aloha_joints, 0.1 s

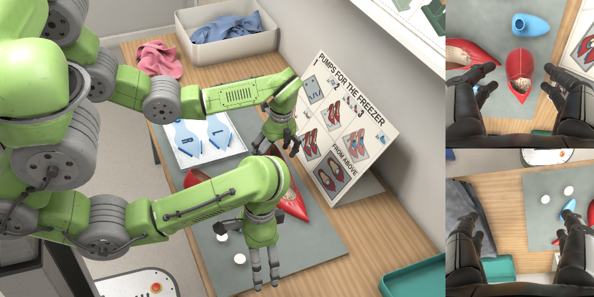R joints 8 -43 82 76 115 154 17, 391 -241 216, 0 0 -100, 0 100 0, 126, tips 18 -74 147, 18 74 147, -18 74 147, -18 -74 147. L joints -12 15 33 54 133 129 -25, 567 94 133, -1 1 -100, 99 17 -1, 76, tips 18 46 147, 18 -46 147, -18 -46 147, -18 46 147. Torso joints 816. Base. Camera 200 -687 1041, 18 67 -72, 96 -26 0
[-0.213, 0.259, 0.583, 0.948, 2.324, 2.256, -0.429, 0.60, 0.018, 0.046, 0.147, 0.018, -0.046, 0.147, -0.018, -0.046, 0.147, -0.018, 0.046, 0.147, 0.139, -0.742, 1.426, 1.327, 1.999, 2.693, 0.289, 1.00, 0.018, -0.074, 0.147, 0.018, 0.074, 0.147, -0.018, 0.074, 0.147, -0.018, -0.074, 0.147, 0.816, 0.000, 0.000, 0.000]

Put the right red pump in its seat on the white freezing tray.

[-0.215, 0.275, 0.509, 0.947, 2.383, 2.153, -0.361, 0.58, 0.018, 0.043, 0.147, 0.018, -0.043, 0.147, -0.018, -0.043, 0.147, -0.018, 0.043, 0.147, 0.139, -0.743, 1.426, 1.328, 1.999, 2.693, 0.288, 1.00, 0.018, -0.074, 0.147, 0.018, 0.074, 0.147, -0.018, 0.074, 0.147, -0.018, -0.074, 0.147, 0.816, 0.000, 0.000, 0.000]
